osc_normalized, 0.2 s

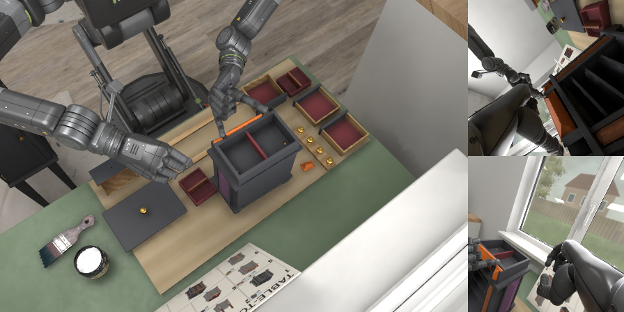R 620 -190 1087, 35 50 -79, 80 29 53, 8, tips 17 29 106, 19 60 107, 6 44 68, -10 41 60, -20 38 55. L 589 -16 1047, 100 -6 5, 6 100 2, 73, tips 15 15 122, 15 -103 124, 6 -44 69, -10 -41 62, -21 -39 56. Base. Camera 967 -325 1887, -34 26 -90, 59 81 1

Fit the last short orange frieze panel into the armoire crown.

[0.000, 0.000, 0.000, 0.000, 0.000, 0.000, 0.84, 0.000, 0.000, 0.000, 0.000, 0.000, 0.000, 0.000, 0.000, 0.000, 0.000, 0.000, 0.000, 0.000, 0.000, 0.000, -0.111, 0.005, 0.058, 0.000, 0.000, 0.000, -0.49, 0.000, -0.008, 0.003, 0.000, 0.000, 0.000, 0.000, 0.002, 0.009, 0.001, 0.001, 0.013, -0.003, 0.001, 0.009, 0.000, 0.000, 0.000]
